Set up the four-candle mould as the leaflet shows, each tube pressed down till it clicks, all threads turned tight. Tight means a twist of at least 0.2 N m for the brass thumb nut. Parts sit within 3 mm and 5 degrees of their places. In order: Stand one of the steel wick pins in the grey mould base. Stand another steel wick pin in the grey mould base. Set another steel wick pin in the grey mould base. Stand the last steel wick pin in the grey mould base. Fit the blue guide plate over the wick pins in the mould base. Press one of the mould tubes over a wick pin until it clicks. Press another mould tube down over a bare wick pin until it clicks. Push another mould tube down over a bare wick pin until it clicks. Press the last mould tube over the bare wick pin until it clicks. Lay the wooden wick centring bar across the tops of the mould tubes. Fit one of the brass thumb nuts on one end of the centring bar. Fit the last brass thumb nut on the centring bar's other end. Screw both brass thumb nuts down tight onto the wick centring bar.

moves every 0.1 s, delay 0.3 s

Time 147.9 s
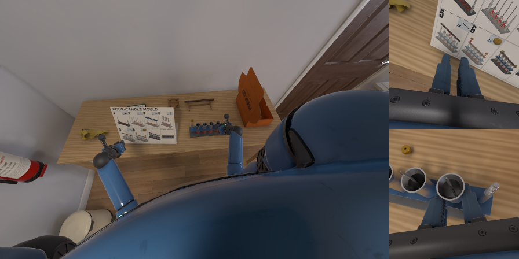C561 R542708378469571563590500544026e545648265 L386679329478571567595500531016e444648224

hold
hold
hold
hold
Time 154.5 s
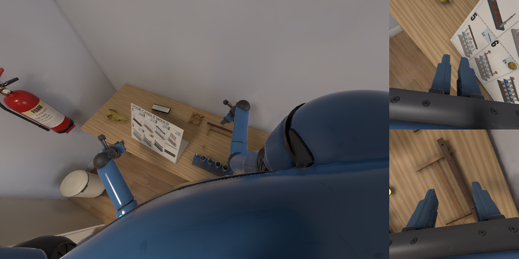C561 R553695380478595521562497578055e550644290 L386679329478571567595500531016e444648224

R504512502494490491500
R504509501495492492500
R503506501497495494500
R502504501498497496500
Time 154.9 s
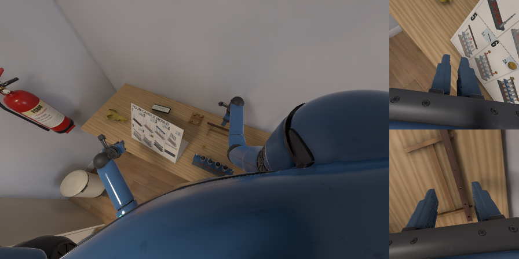C561 R555701382491599506548499588055e549641299 L386679329478571567595500531016e444648224

hold
hold
hold
R500504500500500500480
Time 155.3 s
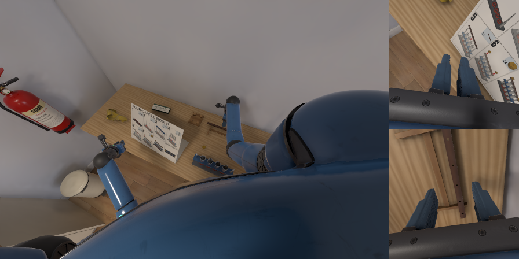C561 R556705382500600500540500592055e548639303 L386679329478571567595500531016e444648224

R500509500
R500516500
R501522500
R501526500
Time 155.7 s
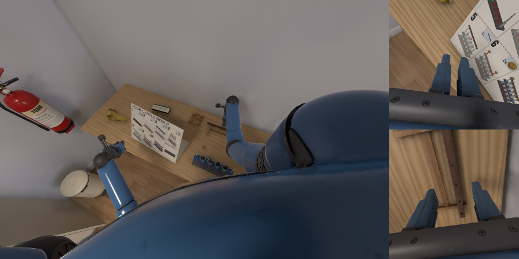C561 R556706382500600500540500592055e548639303 L386679329478571567595500531016e444648224

R501526500
R500523500
R500520500
R500517500
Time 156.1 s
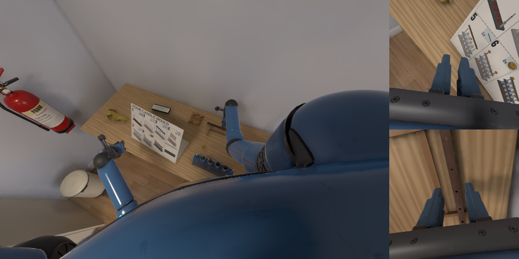C561 R557715382500600500540500592035e549638305 L386679329478571567595500531016e444648224

R500514500
R500510500
R500506500
hold
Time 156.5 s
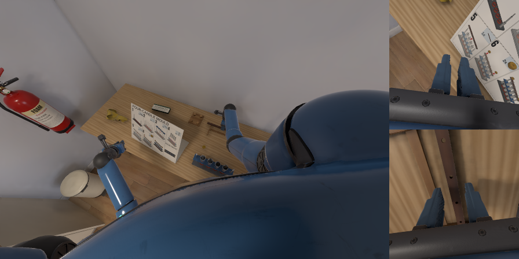C561 R557724383500600500540500592035e549637309 L386679329478571567595500531016e444648224

hold
hold
hold
R500500500500500500464
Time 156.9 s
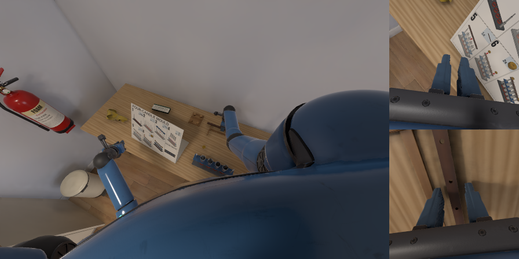C561 R557727383500600500540500592035e549636310 L386679328478571567595500531016e444648224

hold
hold
hold
hold
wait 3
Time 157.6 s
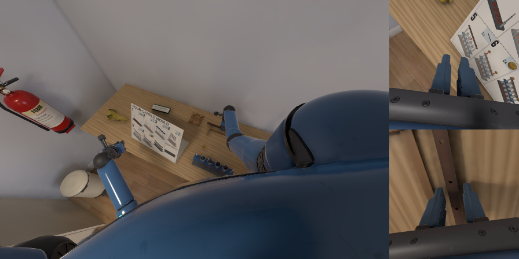C561 R557728383500600500540500592023e549636310 L386679329478571567595500531016e444648224

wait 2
R500497499
R500493499
R499488497
R498485494500501500500
R496482487
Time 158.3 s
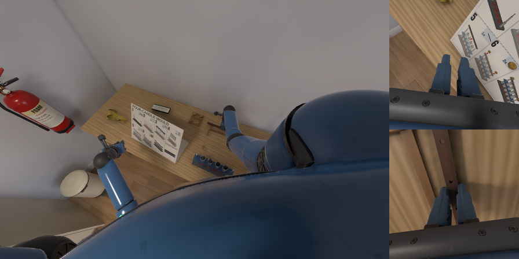C561 R557727382500600500540500592015e549636310 L386679328478571567595500531016e444648224

R493479479500502500500
R489479469500503500500
R486479461499503500500
R485480457499503500500
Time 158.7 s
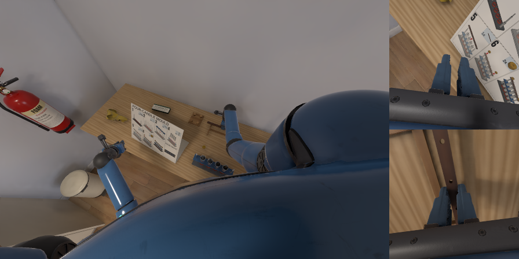C561 R556721379500600500541499591015e548639303 L386679328478571567595500531016e444648224

R485481456500503500500
R484481456499503500500
R484481456499502501500
R485481456
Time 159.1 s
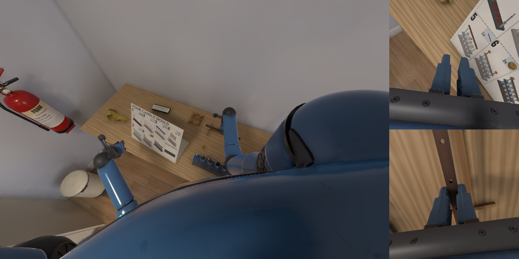C561 R550711364501600500545499589015e546646284 L386679329478571567595500531016e444648224

R485481455499501500500
R484480455
R484480456500499500500
R484481456500498500500
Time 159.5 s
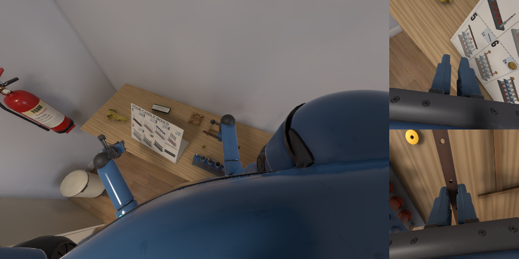C561 R544702344500600501547499588015e545648264 L386679329478571567595500531016e444648224

R485482457499497500500
R487484462499496501500
R489486468499496501500
R492490478499497500500
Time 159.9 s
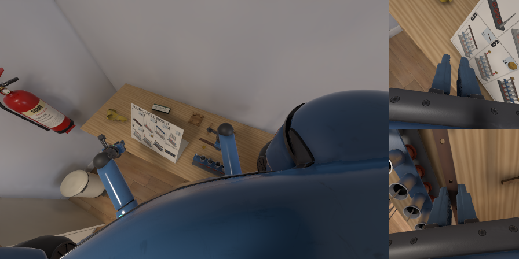C561 R537693325501600501546499589015e547646246 L386679329478571567595500531016e444648224

R495494486499498500500
hold
R500500498
R500500500
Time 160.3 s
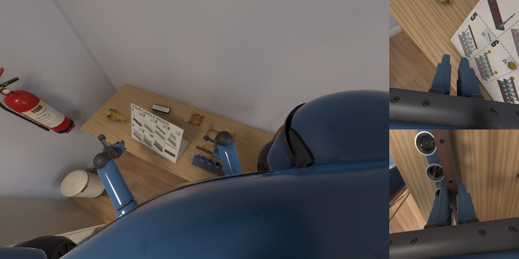C561 R532687311501600500541500591015e553643236 L386679329478571567595500531016e444648225

hold
hold
hold
R498500496
R496501493
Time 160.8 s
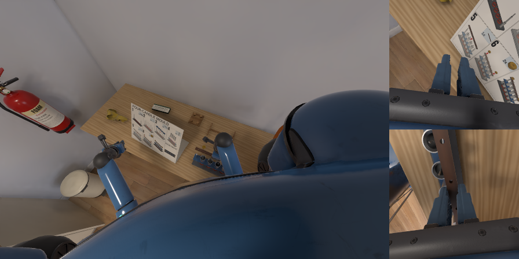C561 R531687309500600499541500591015e554643235 L386679329478571567595500531016e444648224

R495503490
R495505489500499500500
R497507493
R499509497
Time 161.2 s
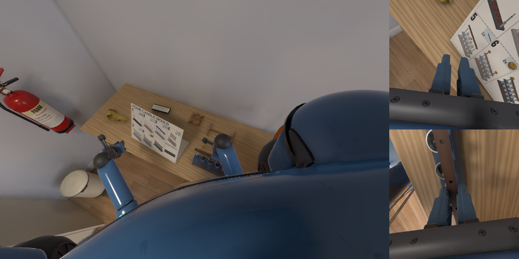C561 R530687307500600500541500591015e555642234 L386679329478571567595500531016e444648224

R500509499
R500508500
R500506500
R500505499
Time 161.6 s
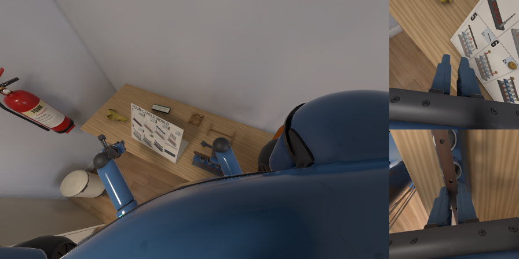C561 R529691305500600500540500592015e558641232 L386679329478571567595500531016e444648224

R500504499
R500503500
hold
hold
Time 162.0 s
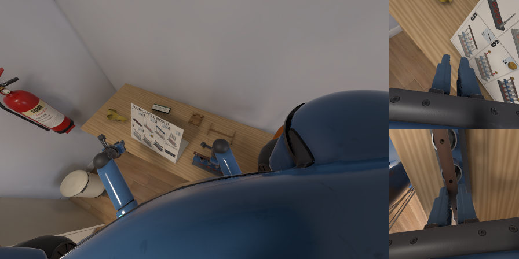C561 R529693304500600499540500592015e558641231 L386679329478571567595500531016e444648224

hold
R500501500
R500504500
R500507499
R500508499
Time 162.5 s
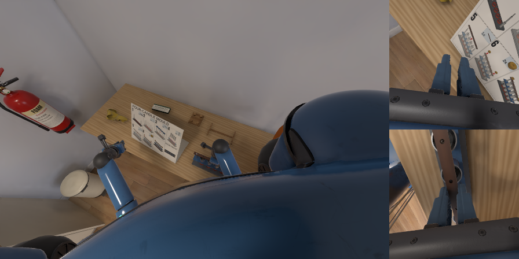C561 R529694305500600500540500592015e558641231 L386679329478571567595500531016e444648224

R500507500
R500505501
R500503500
hold
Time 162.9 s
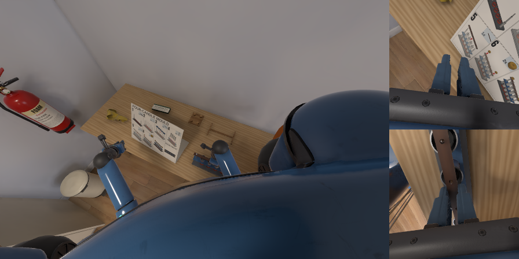C561 R529697304501600499540500592015e558641231 L386679329478571567595500531016e444648224

hold
R500500500
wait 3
R500500500500500500513
hold
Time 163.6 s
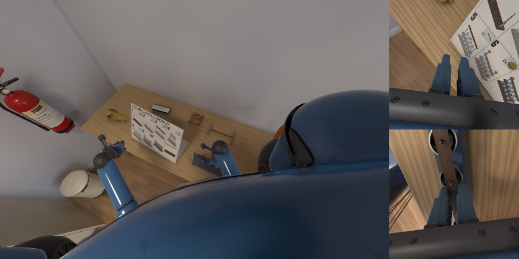C561 R529698305500600500540500592015e558641231 L386679329478571567595500531016e444648224

hold
hold
hold
hold
R500497499
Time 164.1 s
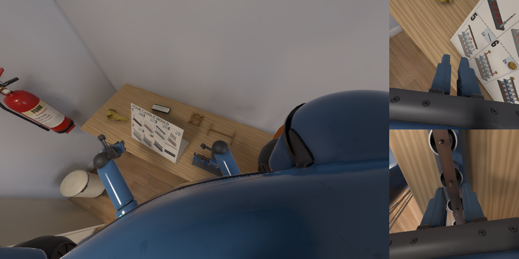C561 R529698305500600500540500592028e558641231 L386679329478571567595500531016e444648224

R501493499
R500486501
R499481504500501500538
R496481511500503500500
R493483520500506500500
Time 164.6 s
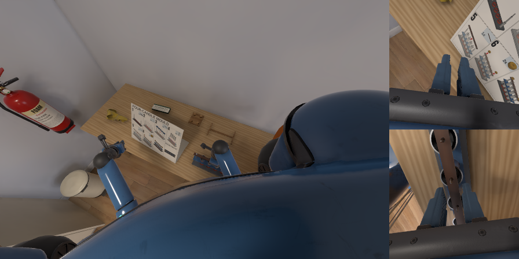C561 R529696305500600500540500592028e558641231 L386679329478571567595500531016e444648224

R490491532500509500500
R488500540500510500500
R487511542500511500500
R487521540500510500500
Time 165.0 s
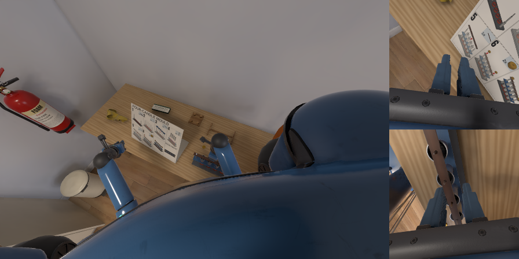C561 R527688311500600500546500589036e556643237 L386679329478571567595500531016e444648225

R488531537501509500500
R490536533501509500500
R491535528501507500500
R492530523501506500500
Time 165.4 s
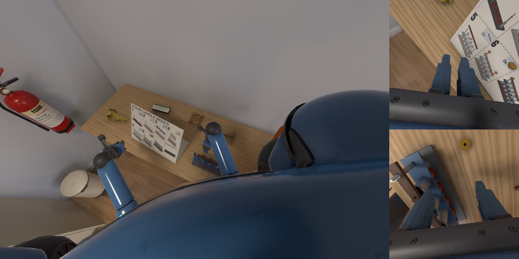C561 R521695329500600499559500581066e549647253 L386679328478571567595500531016e444648224

R495522517501504500500
R497514510501502500500
R498506504
hold
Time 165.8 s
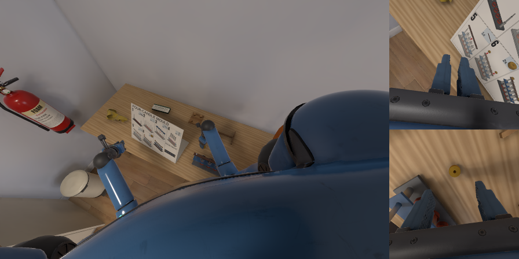C561 R517709341501600500568500574066e544648265 L386679329478571567595500531016e444648224

R500500500500500501500
hold
hold
R500504499500500500480
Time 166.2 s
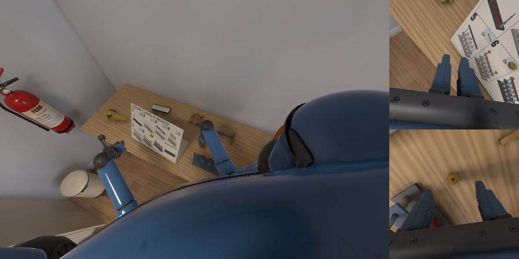C561 R517712343500600500568500573066e543648268 L386679329478571567595500531016e444648224

R500509499
R500516498
R500521498
R500524499
